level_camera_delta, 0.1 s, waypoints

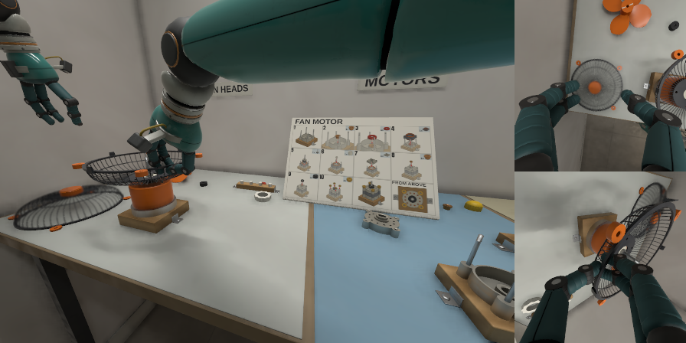R -190 99 352, -48 75 45, -80 -59 12, 0, tips 0 -5 143, 12 9 148, -12 4 144. L -520 -2 484, -1 95 30, 98 7 -21, 60, tips 0 39 145, 12 -38 147, -12 -38 147. Base. Head 28 17. Camera 259, 0 29 96, 100 0 0

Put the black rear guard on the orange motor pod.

R499504502500500500500t500528482i500480490m500465469 L500499499500501500501t500500500i500500500m500500500 B500500500
